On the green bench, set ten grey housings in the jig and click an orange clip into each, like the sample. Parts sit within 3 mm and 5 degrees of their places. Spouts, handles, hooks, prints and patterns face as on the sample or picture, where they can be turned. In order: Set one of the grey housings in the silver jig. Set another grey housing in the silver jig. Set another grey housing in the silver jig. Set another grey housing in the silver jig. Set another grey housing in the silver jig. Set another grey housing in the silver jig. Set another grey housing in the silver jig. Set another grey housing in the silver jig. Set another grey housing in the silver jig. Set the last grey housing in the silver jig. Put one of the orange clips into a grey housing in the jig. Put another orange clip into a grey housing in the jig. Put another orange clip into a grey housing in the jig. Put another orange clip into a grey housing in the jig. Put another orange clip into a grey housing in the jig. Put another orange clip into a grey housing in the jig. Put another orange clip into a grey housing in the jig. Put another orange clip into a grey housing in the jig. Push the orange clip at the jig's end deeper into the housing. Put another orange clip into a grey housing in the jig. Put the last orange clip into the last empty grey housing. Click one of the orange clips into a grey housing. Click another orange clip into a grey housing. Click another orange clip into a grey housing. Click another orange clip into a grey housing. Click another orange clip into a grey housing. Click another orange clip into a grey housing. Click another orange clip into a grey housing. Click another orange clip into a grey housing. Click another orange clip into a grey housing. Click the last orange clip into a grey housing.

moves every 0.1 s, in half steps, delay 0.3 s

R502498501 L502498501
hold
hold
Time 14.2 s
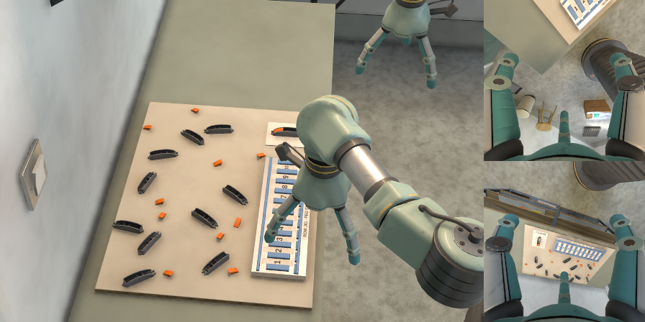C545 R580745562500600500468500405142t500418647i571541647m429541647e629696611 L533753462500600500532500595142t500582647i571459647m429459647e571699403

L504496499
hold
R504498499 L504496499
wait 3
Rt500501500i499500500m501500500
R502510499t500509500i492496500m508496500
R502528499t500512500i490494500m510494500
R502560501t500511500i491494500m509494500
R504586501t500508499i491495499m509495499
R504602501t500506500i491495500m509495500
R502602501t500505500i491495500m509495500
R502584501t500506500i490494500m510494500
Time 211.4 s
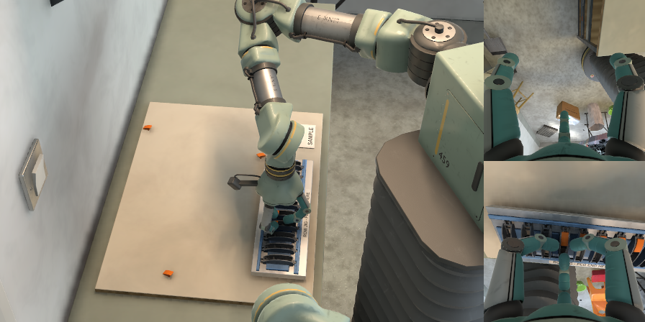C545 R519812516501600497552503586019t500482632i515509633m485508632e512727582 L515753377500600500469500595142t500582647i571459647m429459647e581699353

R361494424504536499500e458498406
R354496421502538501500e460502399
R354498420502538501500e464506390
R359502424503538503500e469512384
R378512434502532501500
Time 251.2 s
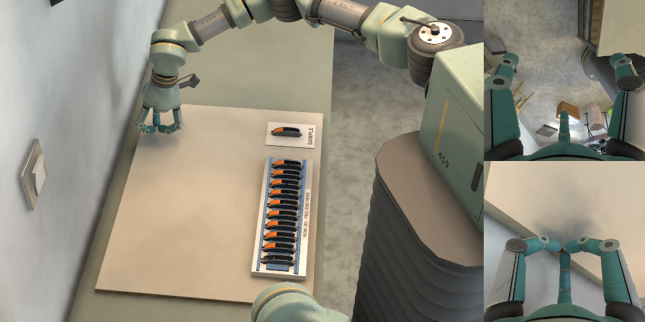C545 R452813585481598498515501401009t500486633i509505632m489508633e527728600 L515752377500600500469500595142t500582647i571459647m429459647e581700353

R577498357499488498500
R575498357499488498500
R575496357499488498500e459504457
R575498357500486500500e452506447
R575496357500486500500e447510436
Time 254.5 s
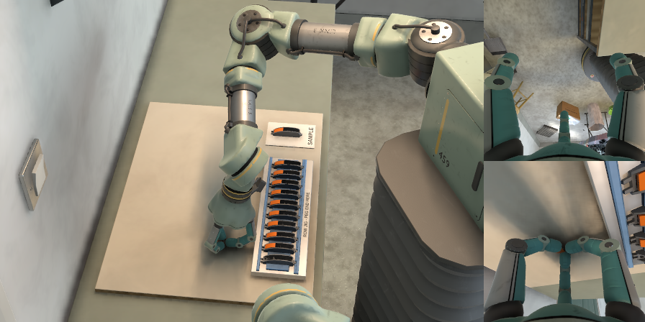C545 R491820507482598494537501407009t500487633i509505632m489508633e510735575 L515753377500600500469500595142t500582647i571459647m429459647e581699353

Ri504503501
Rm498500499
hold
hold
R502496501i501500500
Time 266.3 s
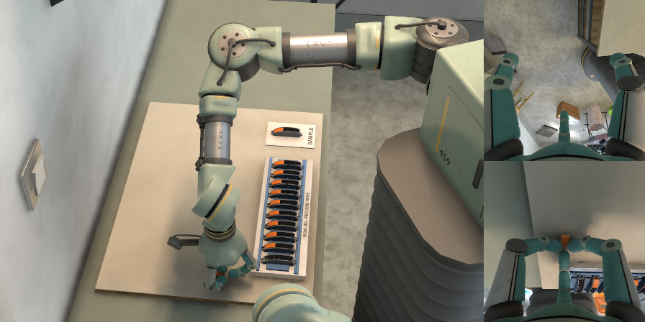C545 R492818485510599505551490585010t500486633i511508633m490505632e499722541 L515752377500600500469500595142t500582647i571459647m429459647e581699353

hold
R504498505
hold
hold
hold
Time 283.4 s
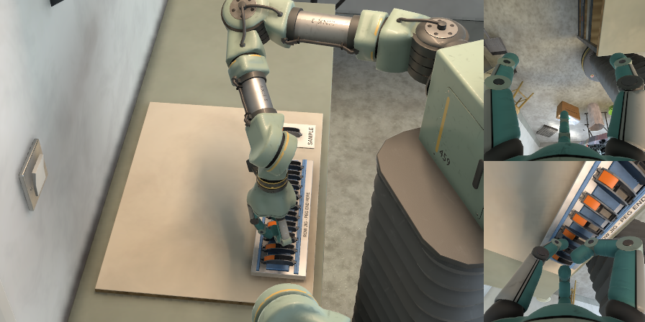C545 R515808506500600500599500490010t500499647i516510609m484510608e506722570 L515753377500600500469500595142t500582647i571459647m429459647e581699353

R502518501
R504516501
hold
hold
hold
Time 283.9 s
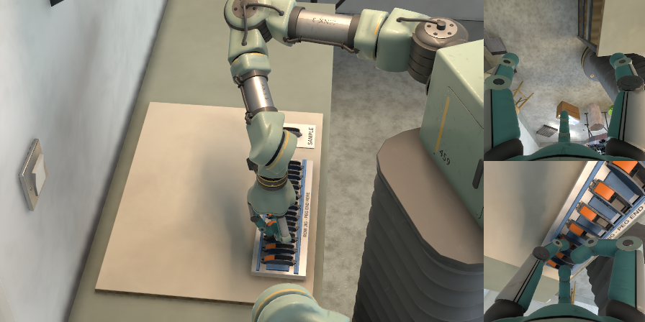C545 R515810508499600500599501490010t500501646i516510609m484510608e507723572 L515753377500600500469500595142t500582647i571459647m429459647e581699353

R509504502t500497502
R509496502
R509490502
R505484505t500497502
R506484513
R504484524t500501500
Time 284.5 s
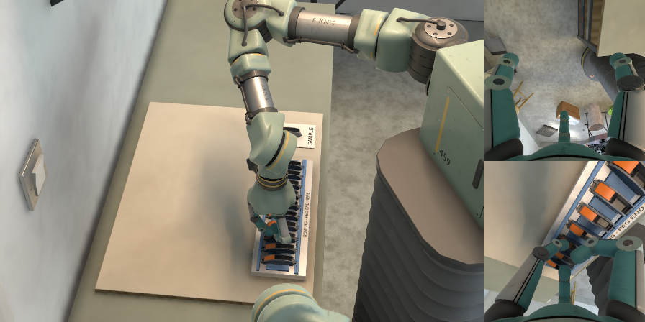C545 R515810508499600500599500490009t500500647i516510609m484510608e507723572 L515753377500600500469500595142t500582647i571459647m429459647e581699353

R505492534t500502499
R506496538
R505504532
R504508522
R503514510e500502500
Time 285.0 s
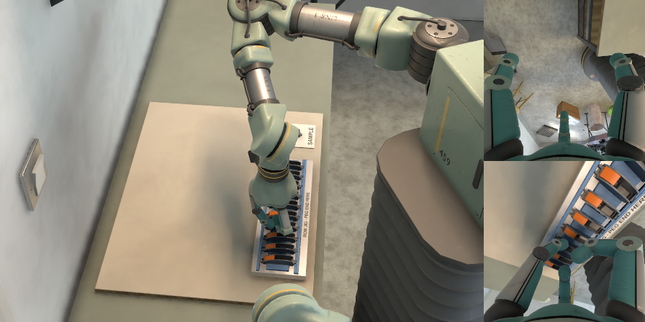C545 R516808512500600500599500490010t500500647i516510609m484510608e509722576 L515753377500600500469500595142t500582647i571459647m429459647e581699353

R503516503
R502516499
R504516501
Rt500498501
Rt500497502
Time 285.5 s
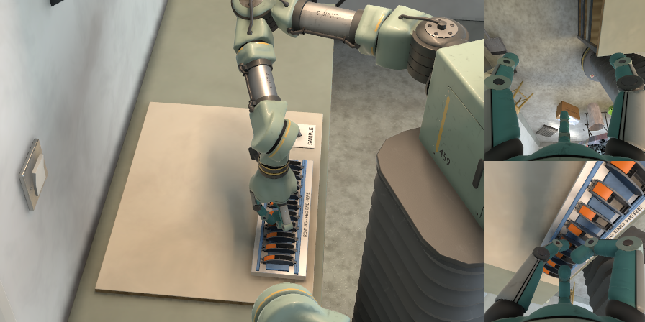C545 R516810516500600500599500490010t500501646i516510609m484510608e511722580 L515753377500600500469500595142t500582647i571459647m429459647e581699353

hold
Rt500496503
Rt500495503
hold
R507504502t500494504
R507496502
R507490502
R505486505t500495503
R506484513
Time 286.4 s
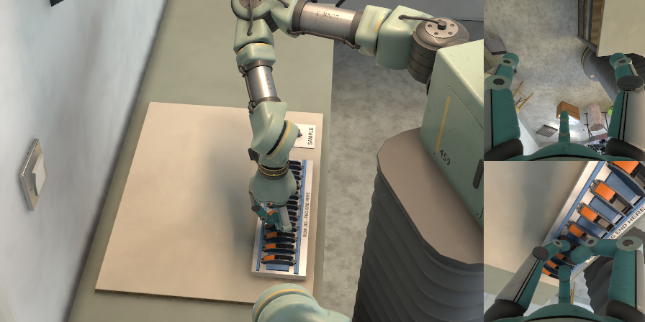C545 R516811516499600500600501490010t500502645i516510609m484510608e511722580 L515753377500600500469500595142t500582647i571459647m429459647e581699353

R506484523t500501499
R506490531t500503498
R508496535
R506504529t500502499
R506508521
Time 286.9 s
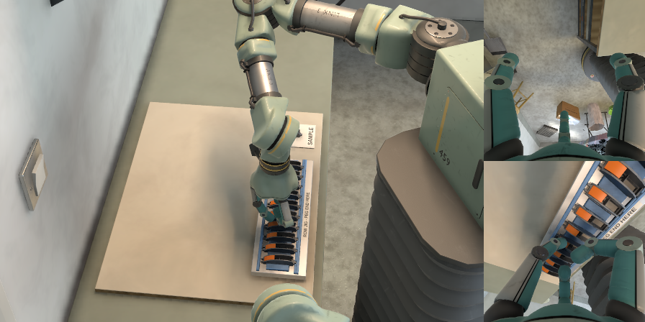C545 R517808518500600500600500490011t500497648i516510609m484510608e513720583 L515753377500600500469500595142t500582647i571459647m429459647e581699353

R503514510
R501516504
R502516501
R504516501
hold
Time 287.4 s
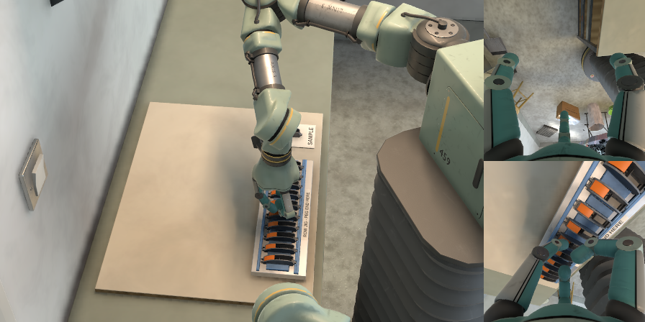C545 R517809523500600500600500490010t500500647i516510609m484510608e515721587 L515752377500600500469500595142t500582647i571459647m429459647e581699353

hold
hold
R509504502t500496503
R509496502
R509490502t500495504
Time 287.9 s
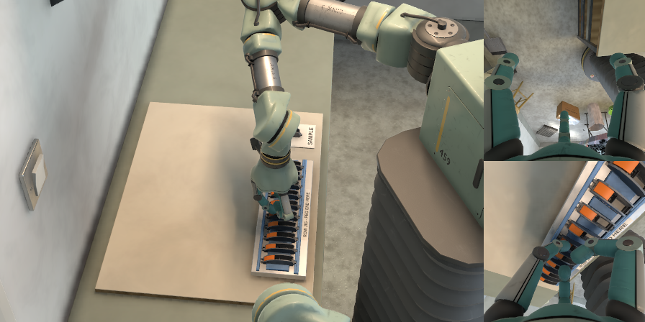C545 R517811523499600500599501490011t500503645i516510609m484510608e515722587 L515753377500600500469500595142t500582647i571459647m429459647e581699353

R505486505
R504484514
R504486522500502500500t500501499
R505492532t500502498
R504498536
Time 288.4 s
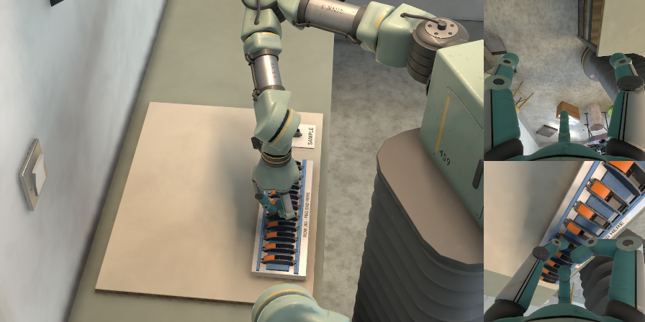C545 R517810523500600500600500490010t500498648i516510609m484510608e515721587 L515753377500600500469500595142t500582647i571459647m429459647e581699353

R503502532t500501499e518496520
R503506520e509498512
R503512510e499502496
R503518503
R502518501
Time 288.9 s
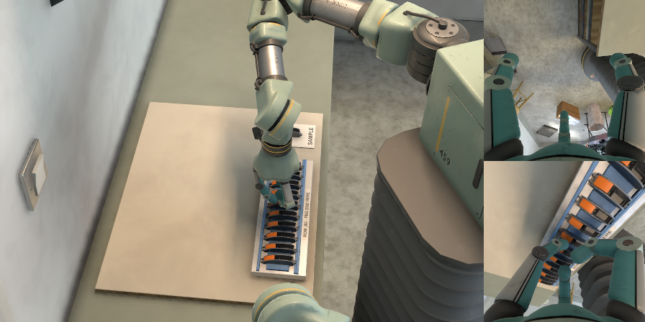C545 R518808530500600500599500489010t500500647i516510609m484510608e520720594 L515753377500600500469500595142t500582647i571459647m429459647e581699353

R504514499
hold
R506512500t500498502
hold
hold
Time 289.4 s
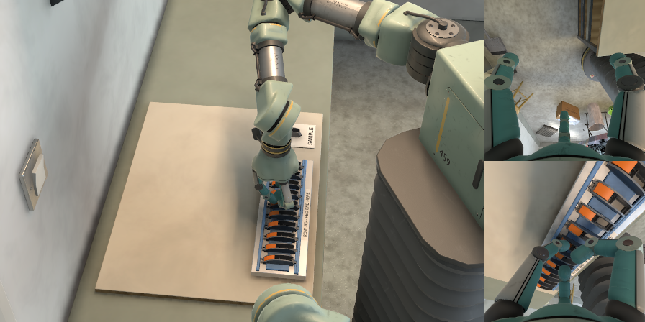C545 R517811531499600500599501489010t500502645i516510609m484510608e520720594 L515753377500600500469500595142t500582647i571459647m429459647e581699353

Rt500496503
R510508499t500496504
R510502499t500495504
R509494502t500494505
R509490502t500494504
R505486505t500494504
R503484512
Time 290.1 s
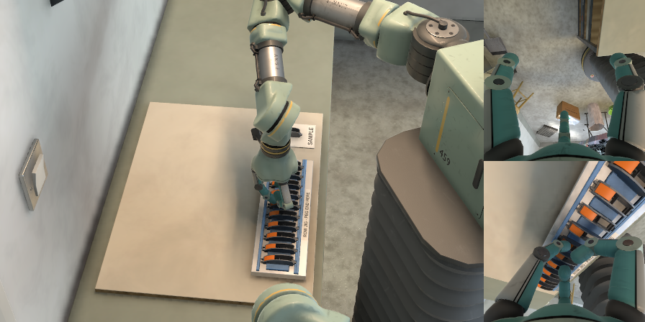C545 R517811531499600500599501489011t500503645i516510609m484510608e520720594 L515753377500600500469500595142t500582647i571459647m429459647e581699353

R504484522t500500499
R505490532t500503498
R506498536t500504497
R504504530
R503508520
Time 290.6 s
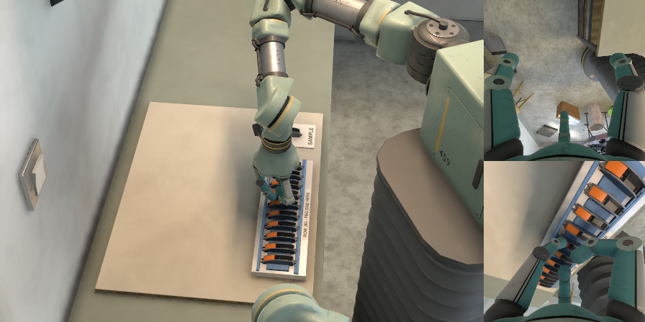C545 R518808532500600500599500489012t500496649i516510609m484510608e522719596 L515753377500600500469500595142t500582647i571459647m429459647e581699353

R503512510
R503516503
R502516501
R504514501
R504512501t500498502
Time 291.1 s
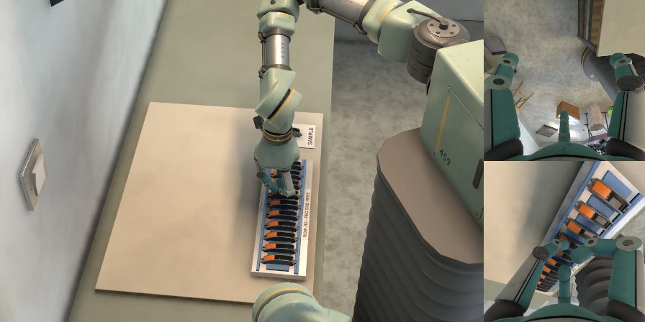C545 R519809538500600500599500489009t500500647i516510609m484510608e527720601 L515752377500600500469500595142t500582647i571459647m429459647e581699353

hold
Rt500496503
Rt500495504
Rt500494504
Rt500493504
R509502502t500492505
R509496502t500492505
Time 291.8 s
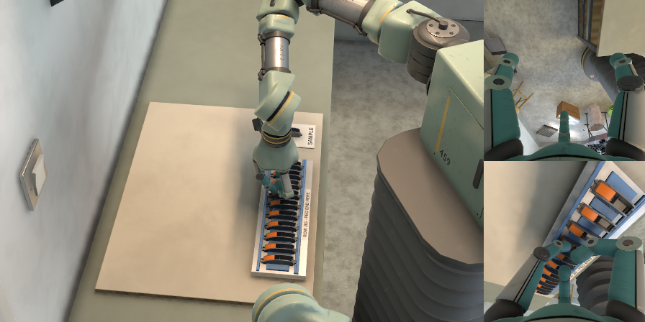C545 R518811538499600500599501489012t500504645i516510609m484510608e527720601 L515753377500600500469500595142t500582647i571459647m429459647e581699353

R507490502t500492505
R504486505t500493504
R504484514
R504486522500498500500t500502498
R506492531t500505497
R506496538
